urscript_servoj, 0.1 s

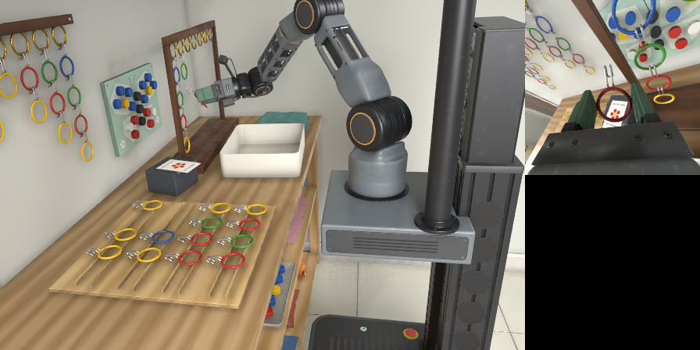R joints 42 33 100 104 61 -112, 588 -255 259, 94 31 -17, 22 -90 -38, 54. Torso joints 469. Base. Camera 96 1028 580, 22 -89 -40, -98 -21 -7
servoj([0.7269, 0.5758, 1.7499, 1.8164, 1.0701, -1.9488])
rq_move(107)
set_torso([0.469])
set_base([0.000, 0.000, 0.0000])

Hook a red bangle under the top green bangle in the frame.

servoj([0.7642, 0.6147, 1.7045, 1.9362, 1.0889, -2.0941])
rq_move(119)
set_base([0.000, 0.000, -0.0001])
